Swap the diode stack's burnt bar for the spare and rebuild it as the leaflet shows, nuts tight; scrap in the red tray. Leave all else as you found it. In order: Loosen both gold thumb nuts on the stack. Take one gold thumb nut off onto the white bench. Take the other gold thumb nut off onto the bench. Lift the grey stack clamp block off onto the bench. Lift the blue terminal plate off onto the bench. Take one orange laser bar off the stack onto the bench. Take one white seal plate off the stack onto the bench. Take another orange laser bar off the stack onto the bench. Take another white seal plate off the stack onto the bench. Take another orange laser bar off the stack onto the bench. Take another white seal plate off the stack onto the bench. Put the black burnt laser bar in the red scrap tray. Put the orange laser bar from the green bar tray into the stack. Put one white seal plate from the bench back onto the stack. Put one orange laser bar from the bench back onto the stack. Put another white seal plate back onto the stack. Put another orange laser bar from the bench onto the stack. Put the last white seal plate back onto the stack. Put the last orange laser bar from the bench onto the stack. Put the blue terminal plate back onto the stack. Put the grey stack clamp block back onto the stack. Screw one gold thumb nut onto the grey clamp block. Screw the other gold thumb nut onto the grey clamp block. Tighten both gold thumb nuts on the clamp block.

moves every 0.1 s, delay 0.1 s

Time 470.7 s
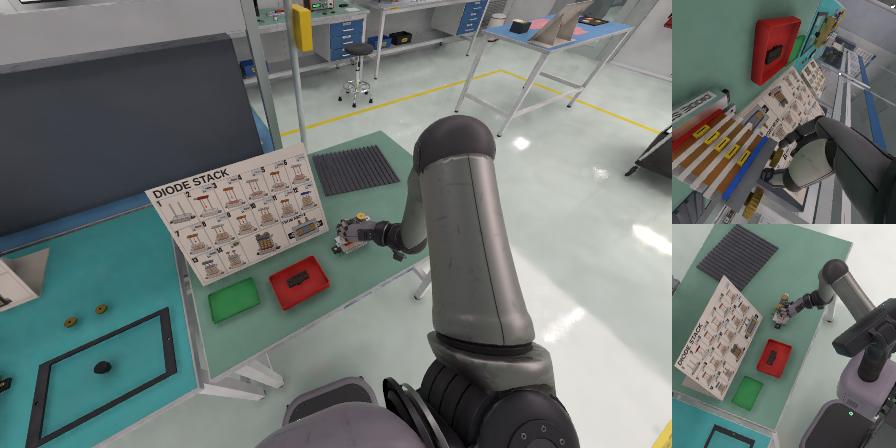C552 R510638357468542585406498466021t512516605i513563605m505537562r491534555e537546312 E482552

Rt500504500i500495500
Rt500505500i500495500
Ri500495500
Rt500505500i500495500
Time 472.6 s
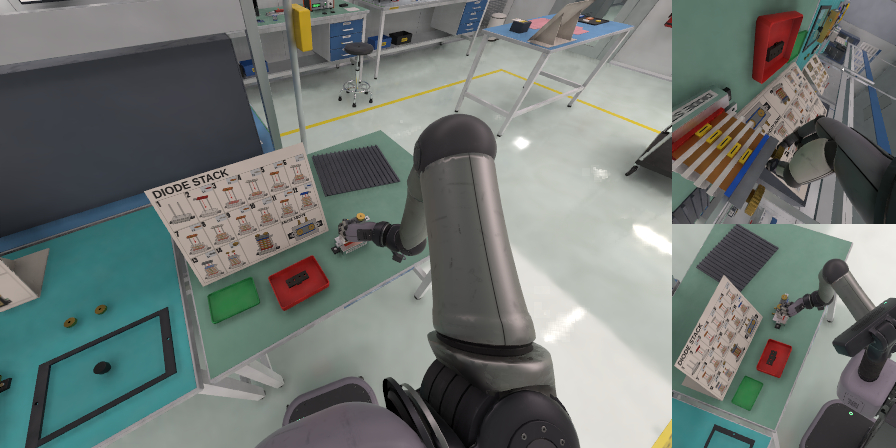C552 R510638357473543586404498471007t513527603i513556605m506537554r491535548e537545312 E482552

R495498498501515500500e500496498
R495498498500516500500e499496498
R495498498500516500500e497497499
R494499498500516500500e495497499
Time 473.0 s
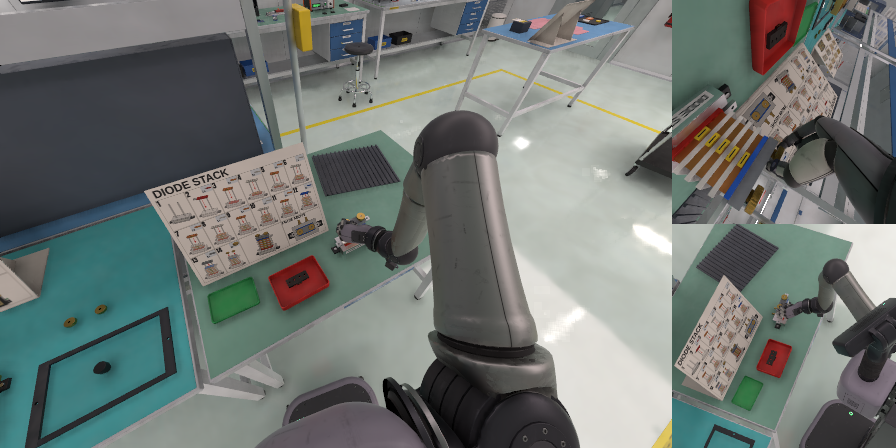C552 R510638357489542590401498489008t513527603i513556604m505538553r491535547e537544311 E482552

R494499498500516500500
R494498498500516500500
R495498499500516500500
R495499499500515500500
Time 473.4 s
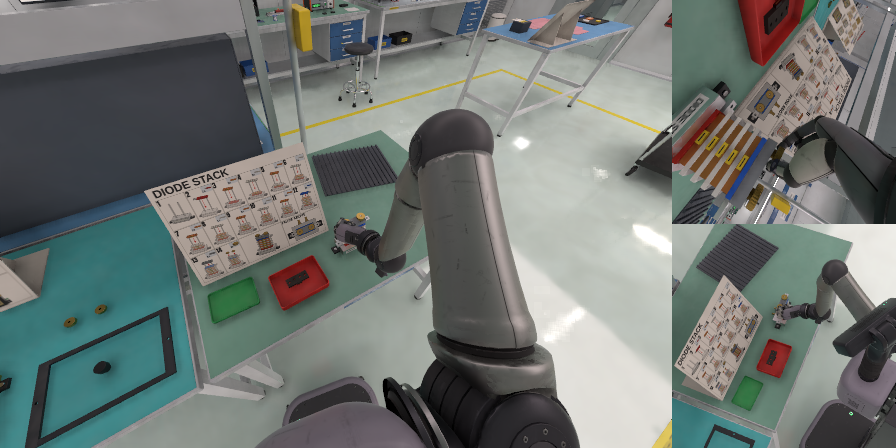C552 R509638357507543590400498509008t513527604i513556604m505538553r491535547e534543311 E482552

hold
R496499498501505499500
hold
hold
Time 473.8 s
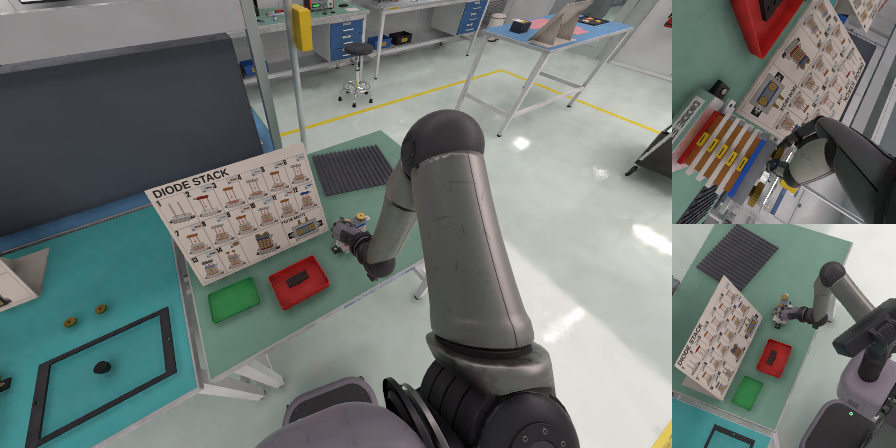C552 R509638357519542589402498522008t512527604i513556604m505538553r491535547e532544311 E482552

R497498499500500500500
hold
hold
R499499499
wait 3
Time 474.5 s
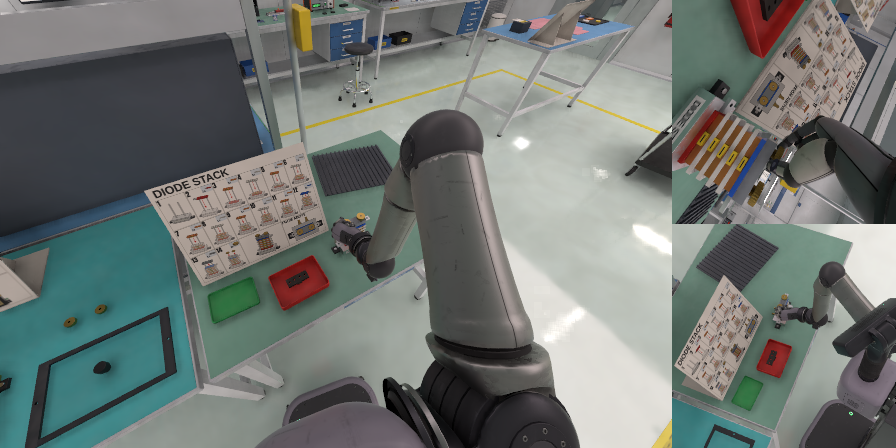C552 R509638357519542589402498522008t513527604i513556604m505538553r491535547e532544311 E482552

R499499499
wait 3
Ri510455468r500501499
Rt502523491i504474490
Rt500499500i500500501r500499500
Rt500499500i499502500r500499501
Rt500498499i499503499
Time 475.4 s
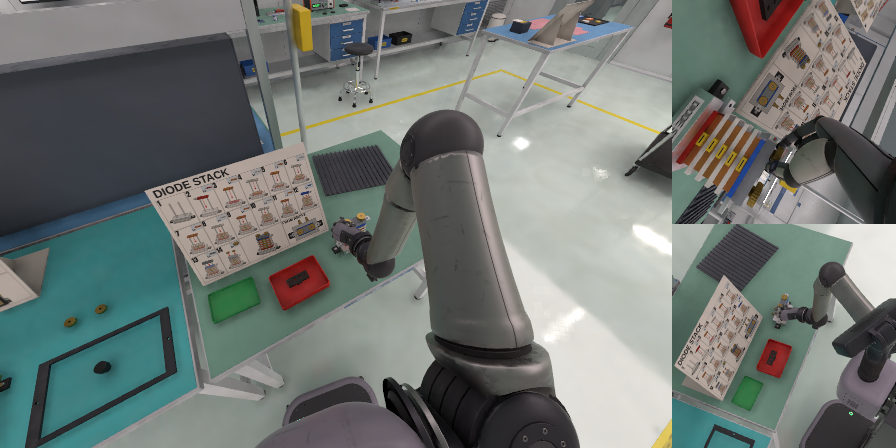C552 R510638357519542589402498522010t512524604i514557605m505538553r491536547e533544311 E482552

Rt500498499i499504499
Rt500490500i500508500m500499503r500499502
Ri500508501m500500505r500499505
Rt500494501i500504501m500500505
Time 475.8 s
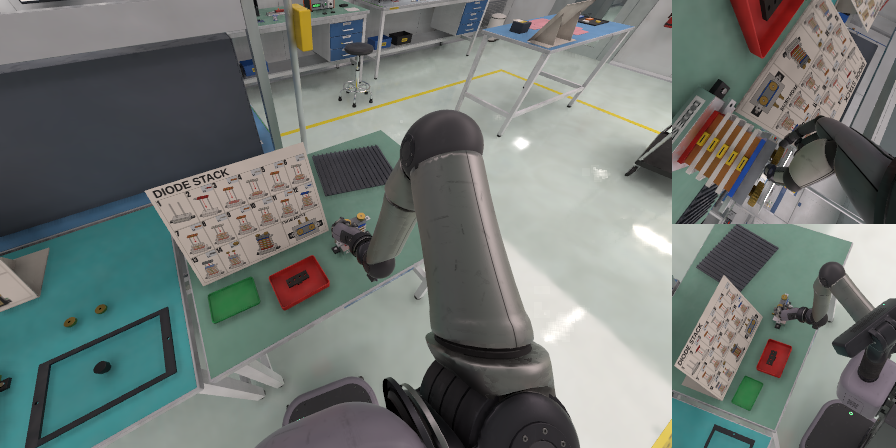C552 R510638357519542589402498522019t512519604i513563605m506537554r491535549e533544311 E482552

Ri500498501m500500505r500499505
Rm500499504
R499499499500493500500m500499504r500500503
R500498499500483500500
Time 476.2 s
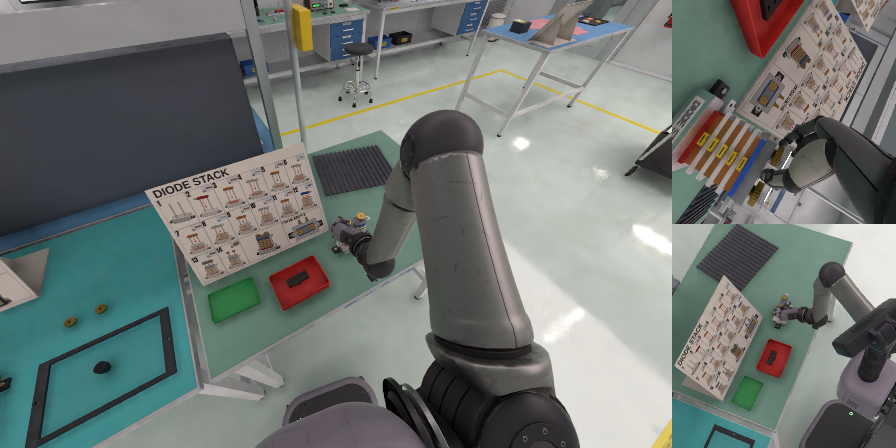C552 R510638357519542589402498522023t512515604i513563606m505537560r491533554e533544311 E482552

R501498499500475500500
R503499499500471500500
R504500499500469500500
R504500500500468500500
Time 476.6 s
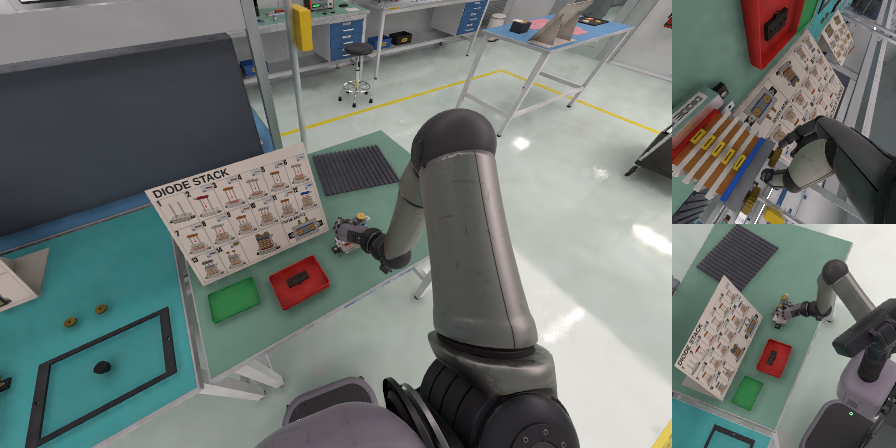C552 R509637357492542590400498493022t512515604i513563606m505536562r491534556e536543311 E482552

R503500499500475500500
R502500499499485500500
hold
hold
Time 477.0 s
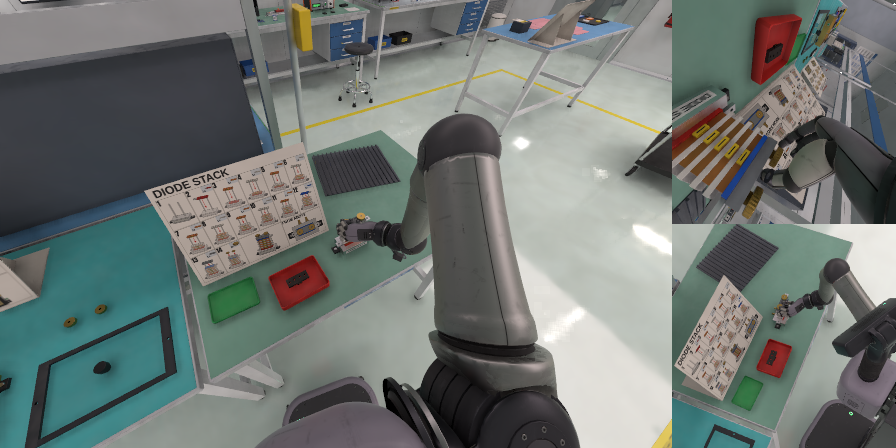C552 R510637357468542585406498466022t512515604i513563606m505536562r491534556e538545312 E482552

hold
Rt500501500i500498500
Rt500505500i500493500
hold
Rt500505500i500493500
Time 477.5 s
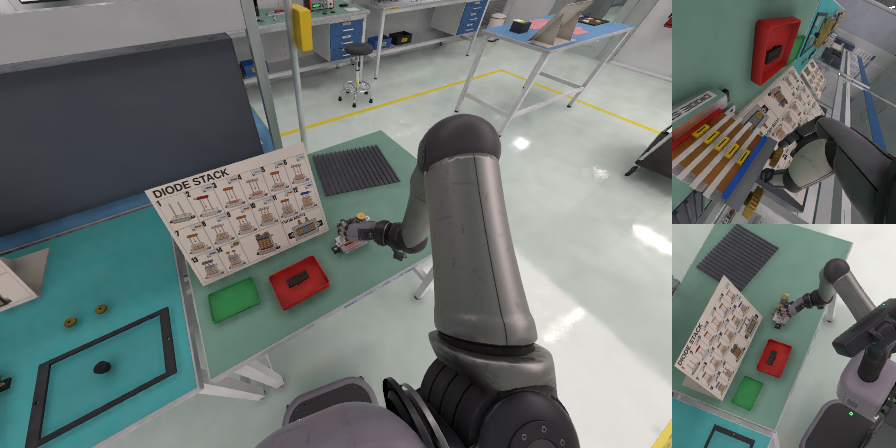C552 R510637357468542585406497465020t512516604i513561606m506536562r491534556e539545312 E482552

Rt500504500i500493500
Rt500504500i500498499
Rt500504500
Rt501501500i501494499
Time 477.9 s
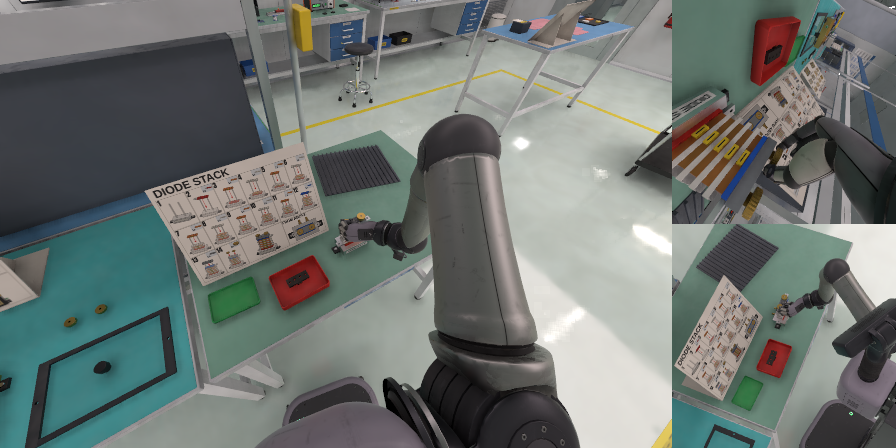C552 R510637357468542585406497465012t512521605i513555606m506536562r491534556e539545312 E482552

Rt502522492i504473490m500500499r500500498
Rt505538480i509458475m500500497
Rt508546469i511453462r500500497
Rm500500497
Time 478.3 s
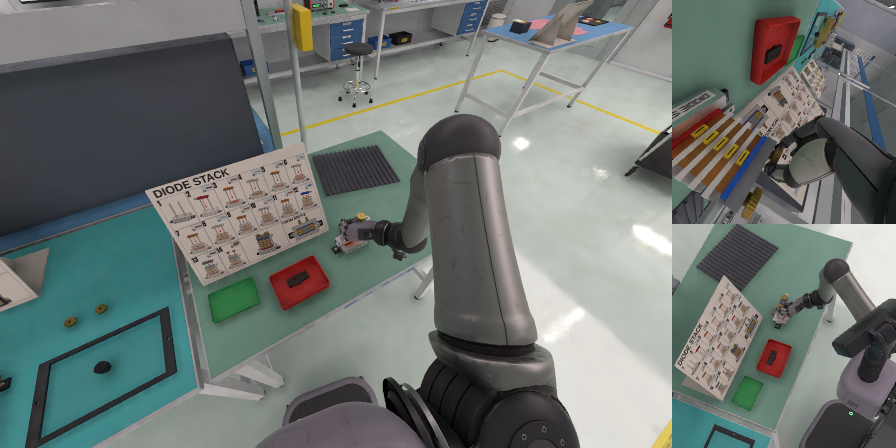C552 R510637357468542585406497465009t513524604i514553606m506536560r491534554e539545312 E482552

Rt508545469m500500497r500500498
R498499498t507543470i512452461r500500498
Rt507542471m500500497r500500498
hold
Rt508541472m500500497r500501498
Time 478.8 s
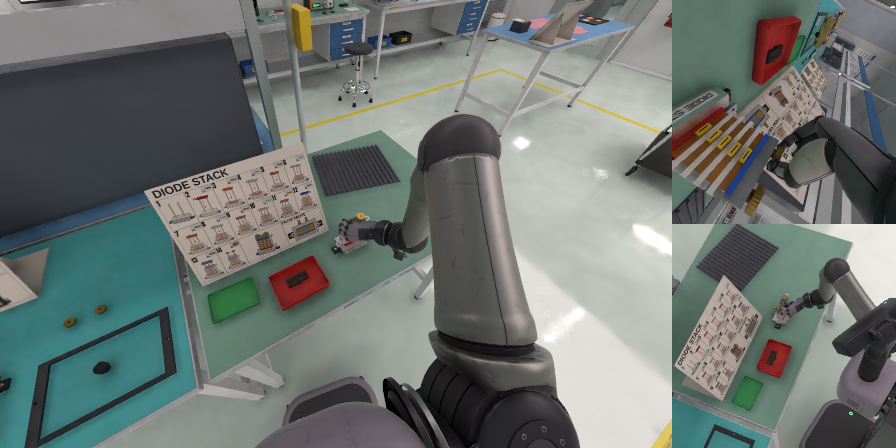C552 R510638357468543585406498466007t512527603i513556605m506537556r491534551e538545312 E482552

R497499497500503500500
R496499497500509500500
R496498497500513499500m500501499r500501498
R495498497501515500500
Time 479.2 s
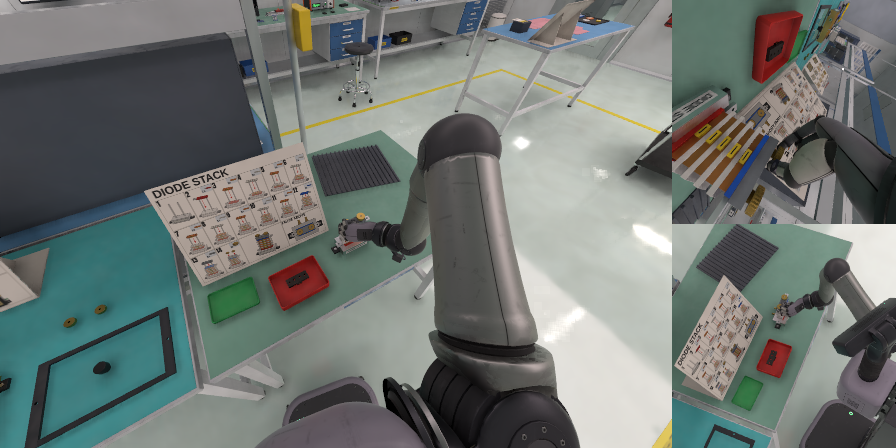C552 R510638357473543586404497471007t512527603i513556605m506537554r491535549e538545312 E482552

R495498497501515500500
R495498497500516500500
R495498497500516500500
R494498498500516500500
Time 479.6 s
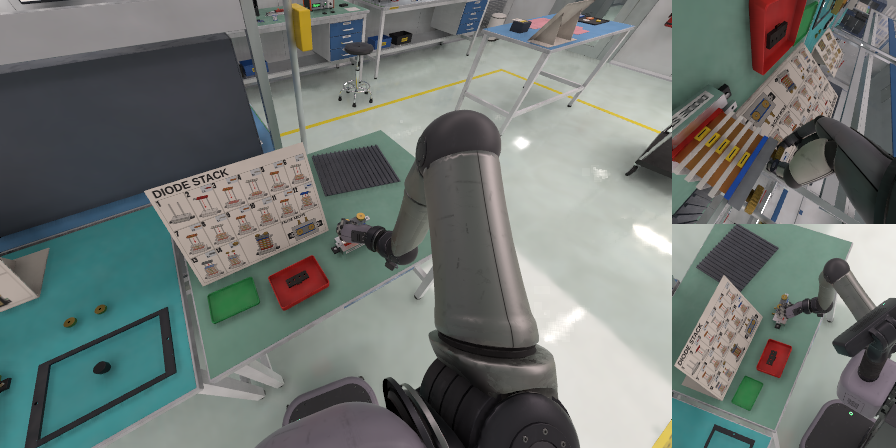C552 R510638357490542590401498490007t512527603i513556605m506537553r491536547e537544311 E482552

R494498498500516500500
R494498498500516500500
R494498498501516500500
R495499498501516500500
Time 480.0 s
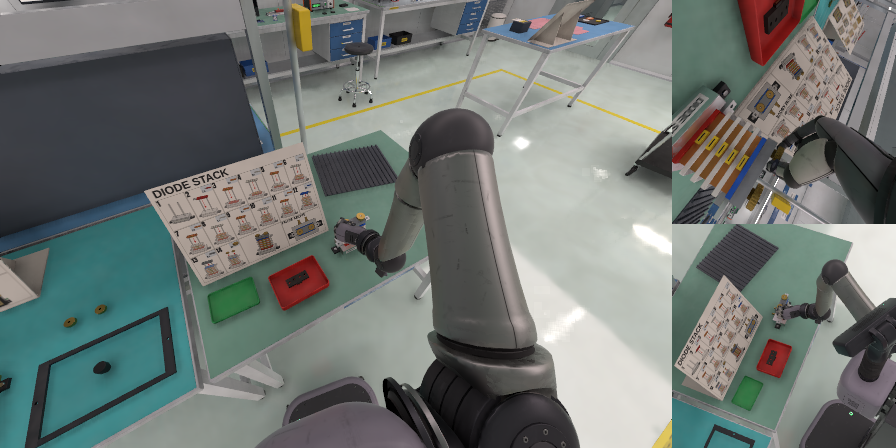C552 R509638357507543590400498509008t512527603i513556605m506538553r491536547e535543311 E482552

R495499498500512500500
R496499498500507500500
Re501500500
hold
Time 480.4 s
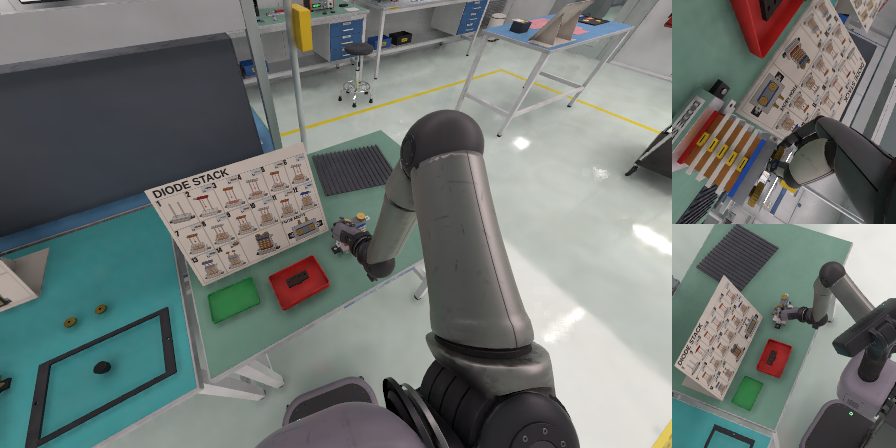C552 R509638357519542589402498522008t512527603i513556605m506538553r491536547e533544311 E482552

hold
R499499499
hold
hold
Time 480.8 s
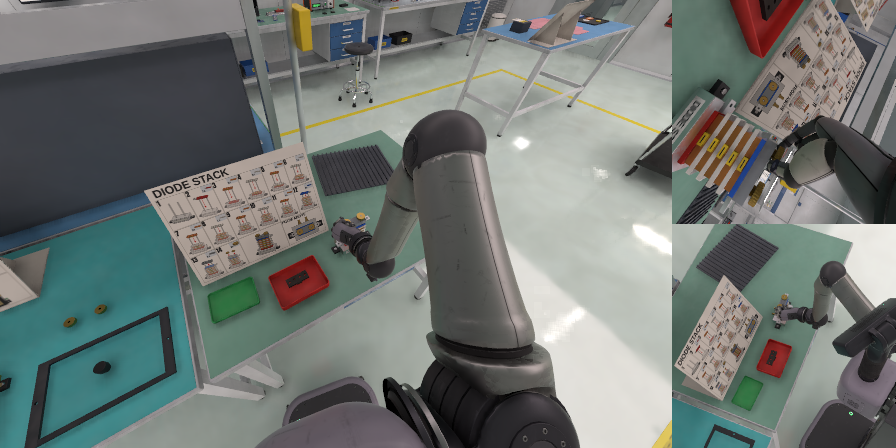C552 R509638357519542589402498522007t512527603i513556605m506538553r491536547e533544311 E482552

hold
hold
R499499499
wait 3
Rt505531485i507462481
Rt501508498i501490498
Rt500499500i500501500
Rt500499499i500503499
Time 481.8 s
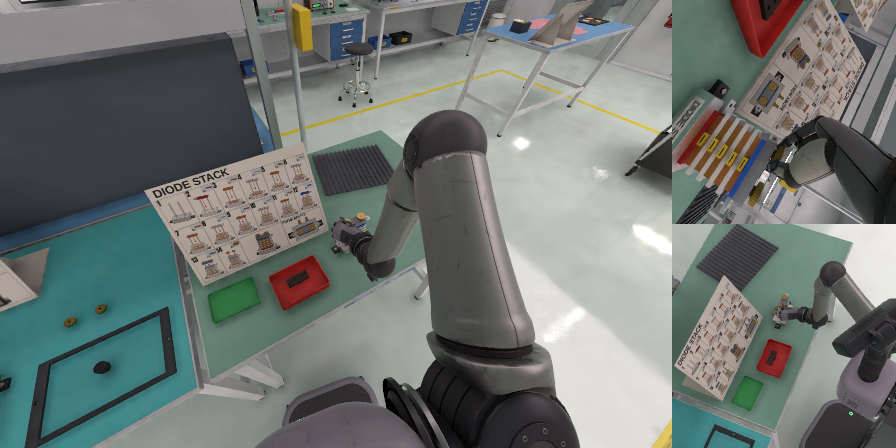C552 R510638357519542589402498522009t512525604i513556605m506537553r491536547e534544311 E482552

Rt500498499i500504499
Rt500495500i500505500m500500501r500500501
Rt501490501i500508501m500499504r500499504
Rt501492501i500505501m500500505r500498505
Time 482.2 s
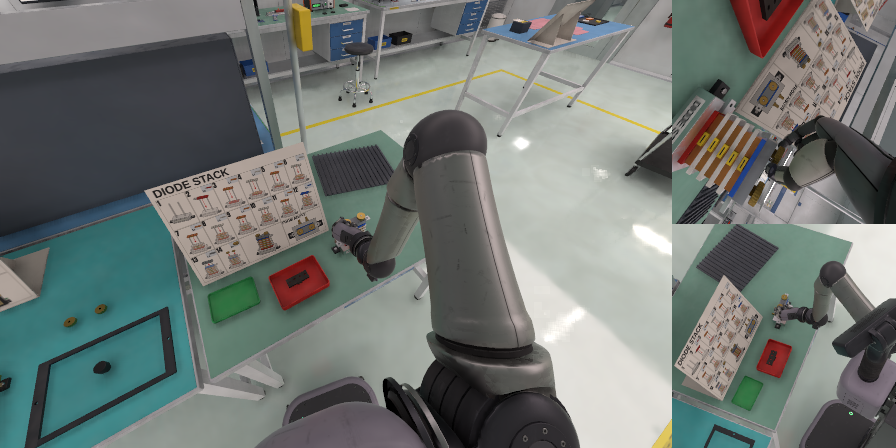C552 R510638357519542589403498522014t512523603i513560605m506538553r491536548e534544311 E482552

Rt501496501i500500501m500500505r500498505
Ri500498500m500500505r500499504
R499499499500497500500
R499499499500487500500m500500503r500500502
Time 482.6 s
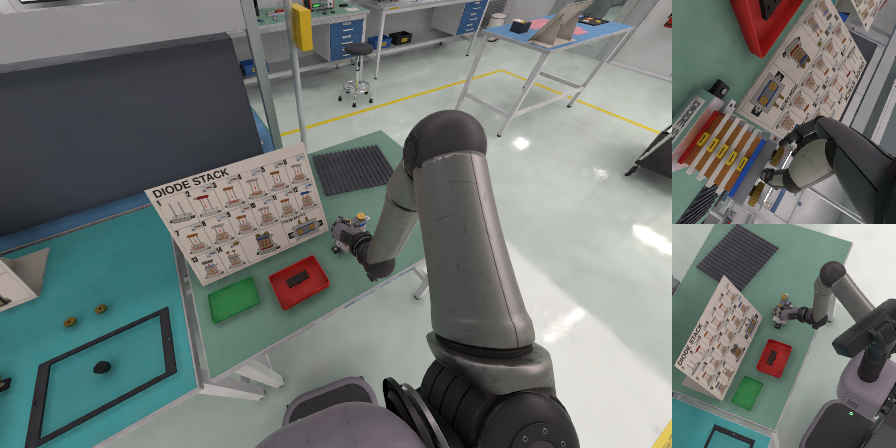C552 R510638357519542589403498522023t512515605i513564606m506537559r491533553e534544311 E482552

R500498499500478500500
R502498499500471500500
R503499499500469500500
R504500499500469500500
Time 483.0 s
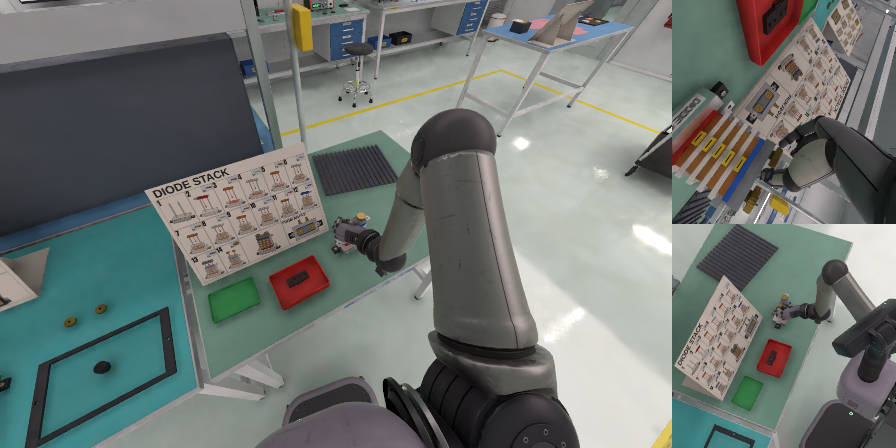C552 R509637357500542591400498501022t513516605i513563606m506537562r491533555e537543311 E482552

R504500499500472499500
R503500499500481499500
hold
hold
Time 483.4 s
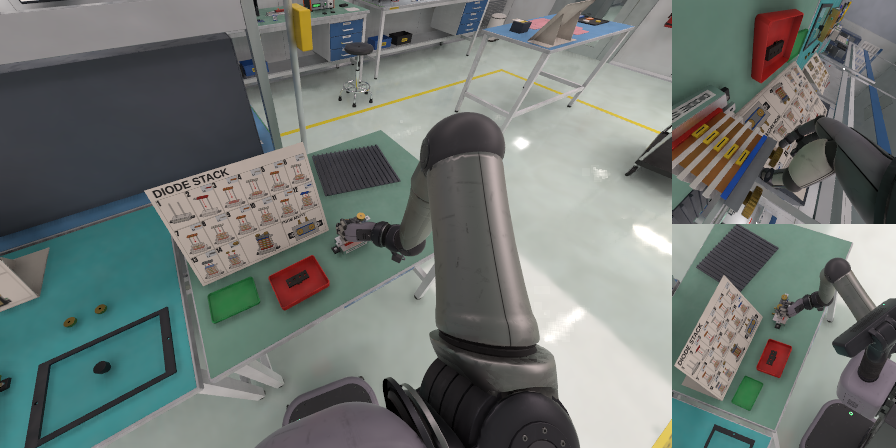C552 R510637357470542586405498468022t513516605i513563606m506537562r491533555e539545312 E482552

hold
hold
Rt500505500i500494500
hold
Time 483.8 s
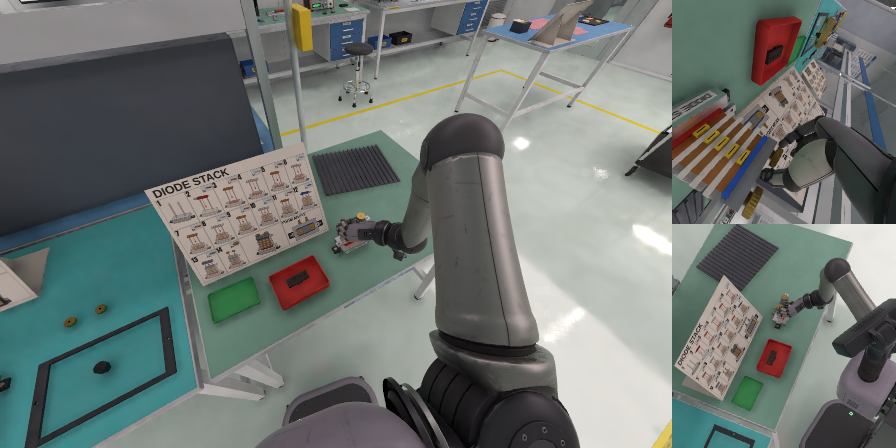C552 R510637357468542585406498466022t513516605i513563606m506537562r491533555e539545312 E482552

Rt500505500i500494500
Rt500505500i500494500
Rt500505500i500494500
R499499499t500505500i500498500
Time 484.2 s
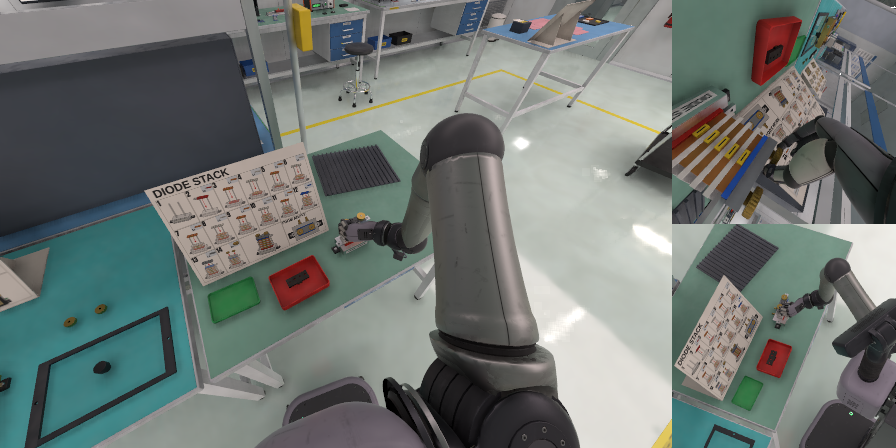C552 R510637357468542585406498466013t513522605i513556606m506537562r491533555e539545312 E482552

Rt501513496i502485495m500500499
Rt504532485i507468483m500500497r500500498
Rt507545470i511456467
Rt507546468i511456466m500500497r500500497
Rt508547468m500500497
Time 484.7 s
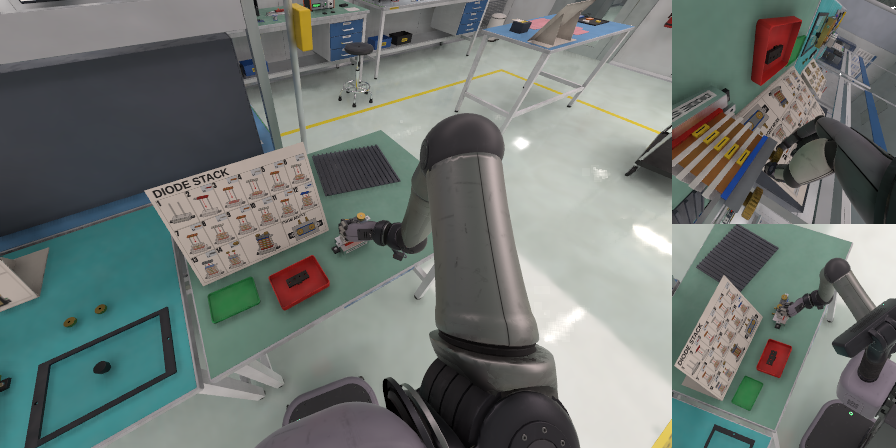C552 R510637357468542585406498466009t513524604i513553605m506537560r491534554e539545312 E482552

Rt508545469i511455466r500500498
Rt508543470i512454465m500500497r500500498
Rr500500498
hold
Rm500500498r500501498
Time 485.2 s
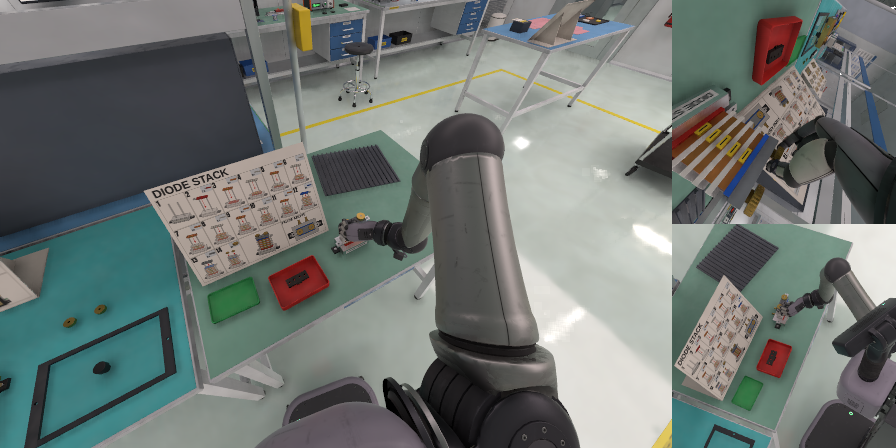C552 R510637357468542585406498466007t512526604i513556604m506537556r491534550e539545311 E482552

R497499497500502500500
R497499497500506500500
R496499496500511500500m500501498r500501498
R495498497500514500500
R495498497500516500500
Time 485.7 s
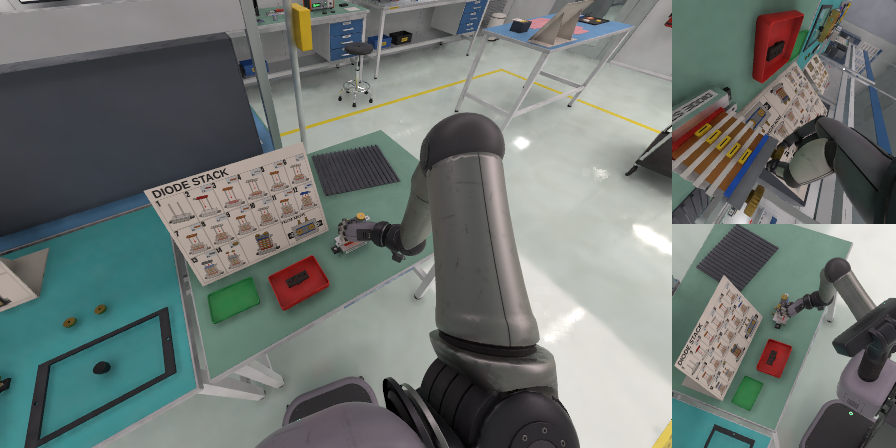C552 R510638357473542587404498472008t512527604i513556604m506537554r491535549e539545311 E482552

R495498497500516500500
R495499497500516500500
R495499497500516500500
R495499497500516500500
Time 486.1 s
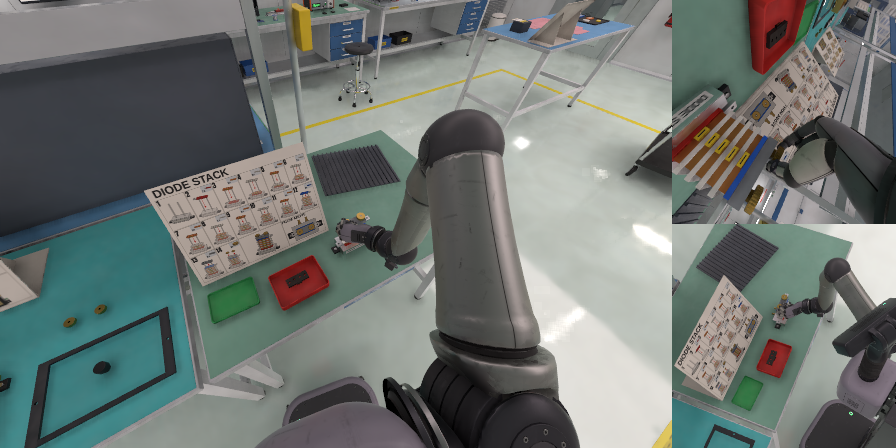C552 R509637357490542590401498490008t512526604i513556604m506538553r491535547e538543311 E482552

R494498498500516500500
R494498498500516500500
R494499498500516500500
R495499498501514500500e494502501
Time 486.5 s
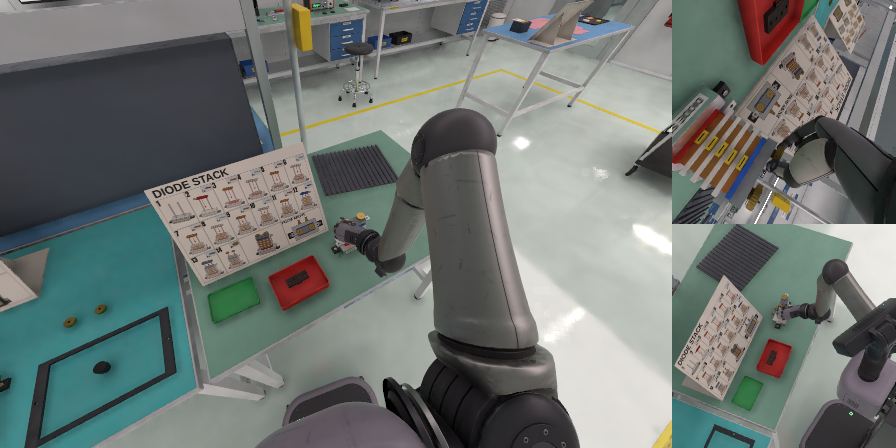C552 R509637357508543590400498510008t512526604i513556604m506538553r491535547e535543311 E482552

R495499498501509500500
hold
hold
hold
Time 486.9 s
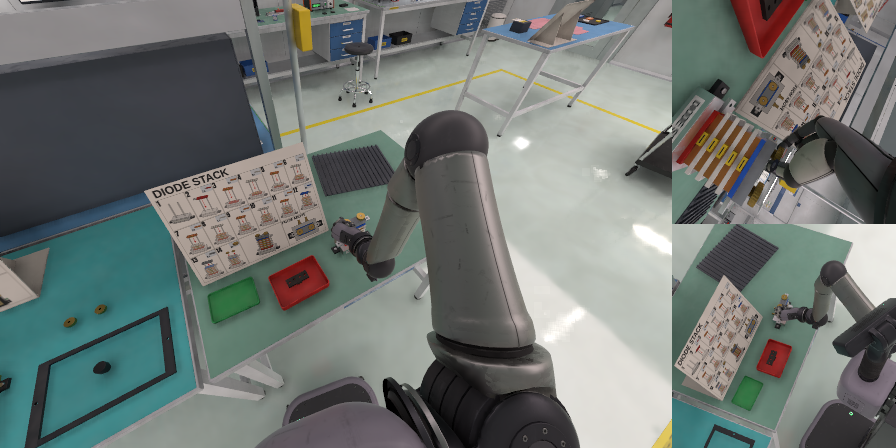C552 R509638357519542589402498522008t512526604i513556604m506538553r491535547e534544311 E482552

R499499499
hold
hold
R498499499
hold
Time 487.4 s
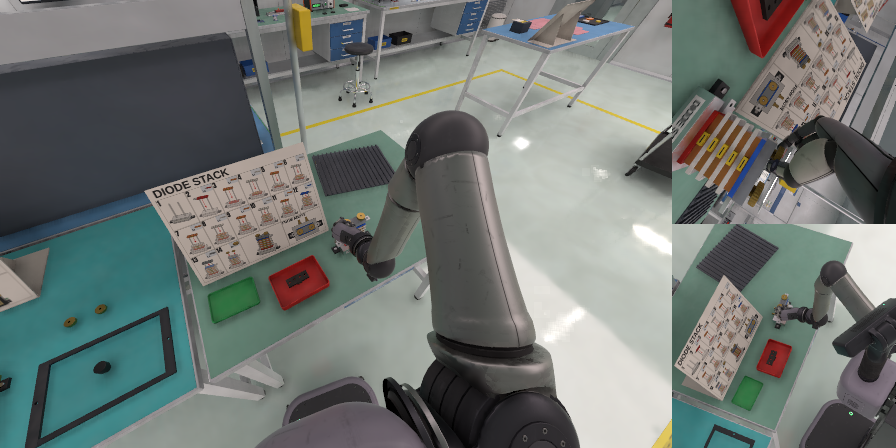C552 R510638357519542589402498522008t512527603i512556604m506538553r491535547e534544311 E482552

R499499499
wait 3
Rt505529486i507467485r500501500
Rt501505499i501494499r500501500
Rt500499500i500501500r500499500
Rt500498500i500503500r500499500
Rt500498499i500504500
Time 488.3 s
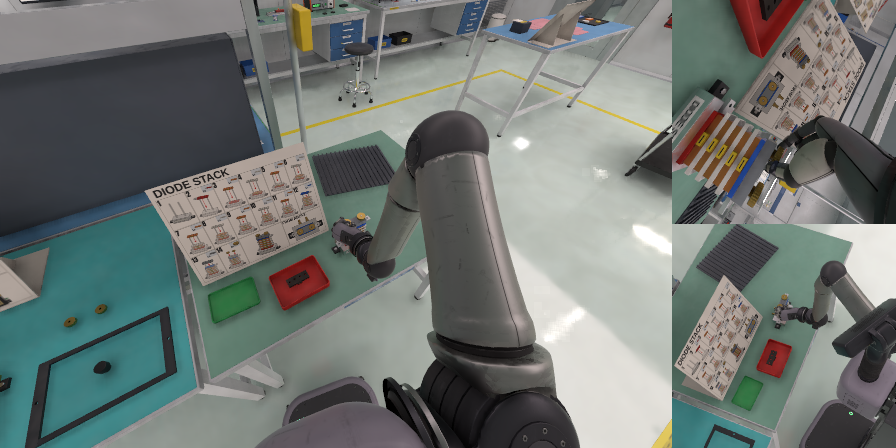C552 R510638357519542589402498522011t512524604i512557605m506538553r491536547e535544311 E482552

Rt500493499i500506500m500499501r500500501
Rt500490500i500508500m500499505r500499504
Rt500493501i500504501r500498505
Ri500500501m499500505r500499505
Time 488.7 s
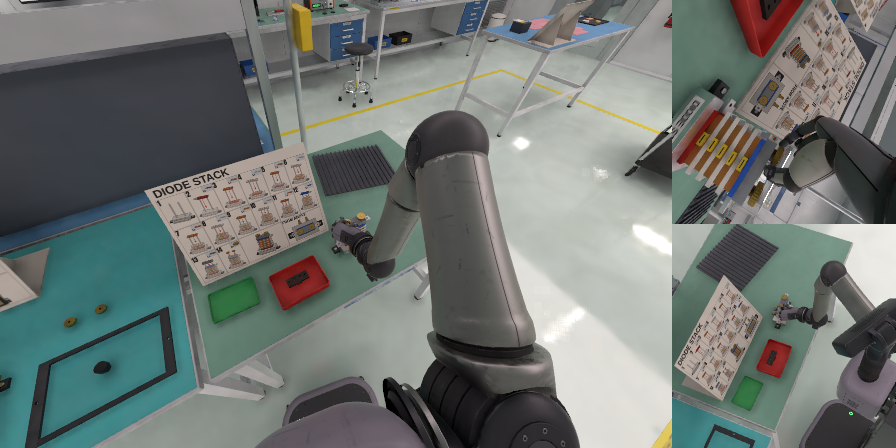C552 R510638357519542589402498522020t512518603i512564605m506537554r491535548e534544311 E482552

Ri500497500m499500505r500500504
R499499499500496500500t501501500r500500503
R499499499500486500500m500500503
R500498498500477500500
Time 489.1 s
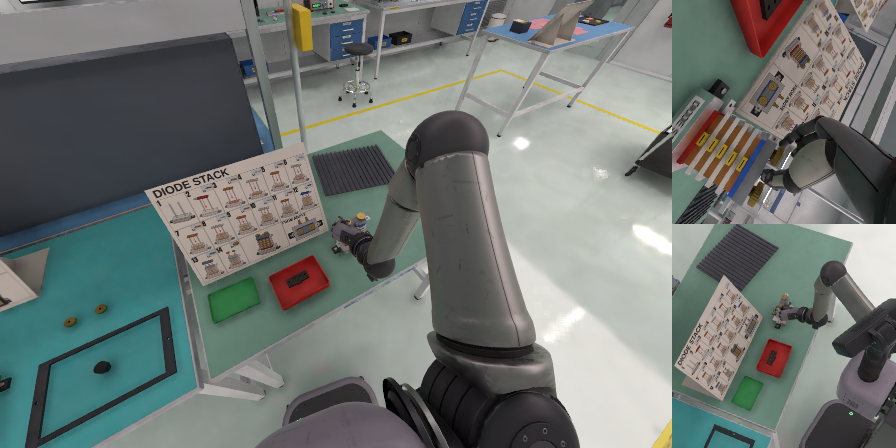C552 R510638357518542589402498521023t512515604i512563605m505537560r491534554e535544311 E482552

R502498498500471500500
R503499498500469500500m500500501
R504500500500469500500
R504501499499473499500
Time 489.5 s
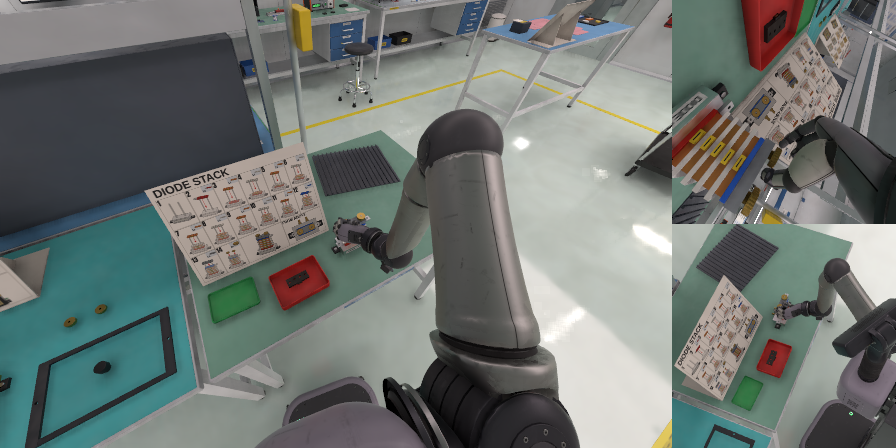C552 R509637357490542590401497490022t513516604i512563605m505537562r491533555e539544311 E482552

R502500499499482499500
hold
R499499499
hold
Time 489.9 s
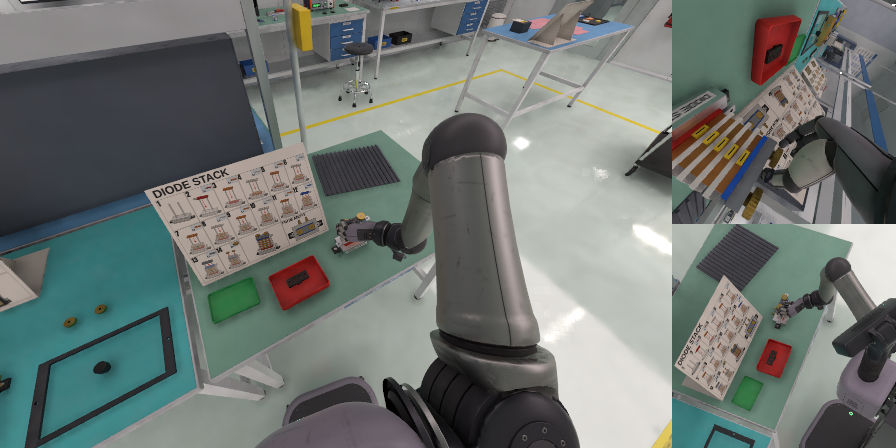C552 R509637357468542585406498466022t513516604i512563605m505537562r491533555e540545312 E482552

hold
Rt500504500i500496500
hold
Rt500504500i500496500
Rt500504500i500496500
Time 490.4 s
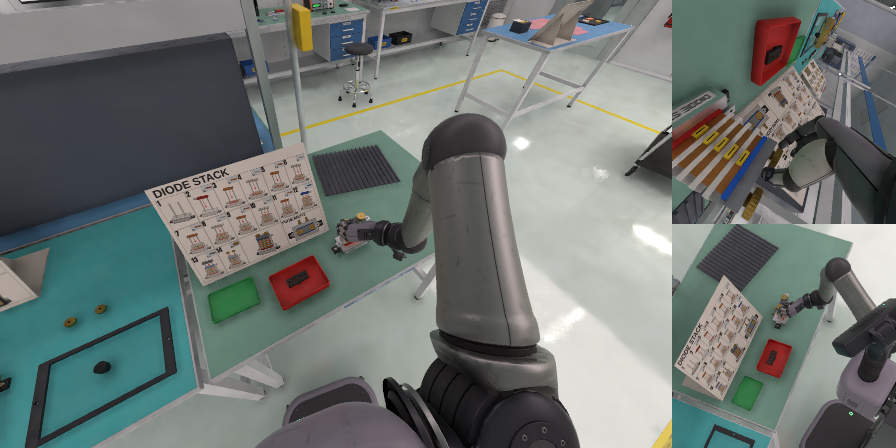C552 R509637357468543585406498465018t513518604i513561605m505537562r491533555e540545312 E482552

Ri500496500
Rt500503500i500496500
Rt500498500i500496500
Ri500496500
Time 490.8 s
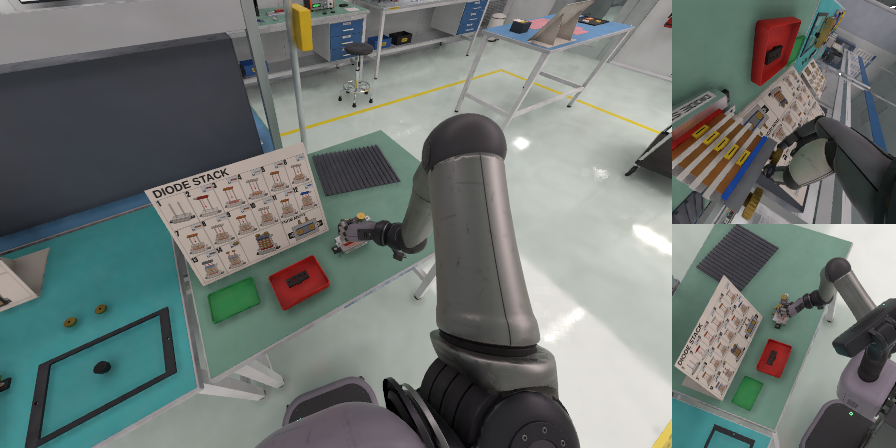C552 R509637357468543585406498466013t513521604i513556605m505537562r491533555e540545312 E482552

Rt501515496i502486496m500500499
Rt504535485i506469484m500500497r500501498
Rt507547471i510458469r500500497
Rt508547470i510459468m500500497
